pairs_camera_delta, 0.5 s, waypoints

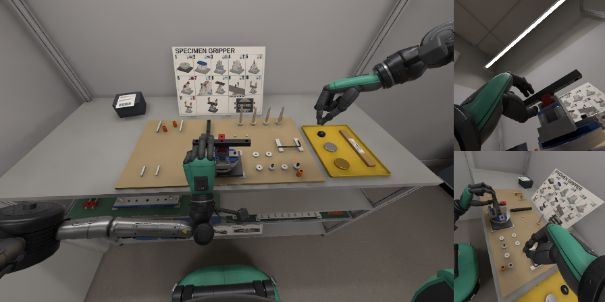R 264 -85 420, -24 81 54, -74 -51 44, 0, tips 10 45 123, 21 48 123, 6 44 69, -10 41 61, -21 40 55. L -52 -18 436, -2 -73 69, 2 68 73, 29, tips 15 -25 124, 24 -69 125, 6 -69 125, -10 -41 60, -22 -40 54. Base. Head -3 40. Camera 457, 1 -67 -74

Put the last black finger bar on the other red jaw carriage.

R: grip=+1 thumb thumb_x=+2 thumb_y=+0 thumb_z=+0 index index_x=+0 index_y=+0 index_z=+0 middle middle_x=+0 middle_y=+0 middle_z=+1 ring ring_x=+0 ring_y=+0 ring_z=+0 little little_x=+1 little_y=-1 little_z=+1 | L: position x=+1 y=+17 z=-16 grip=+1 thumb thumb_x=+0 thumb_y=+0 thumb_z=+0 index index_x=+0 index_y=-1 index_z=+0 middle middle_x=+0 middle_y=+0 middle_z=+0 ring ring_x=+0 ring_y=+0 ring_z=+4 little little_x=+0 little_y=+1 little_z=+3 | base forward=+0 left=+0 turn_left=+0.0
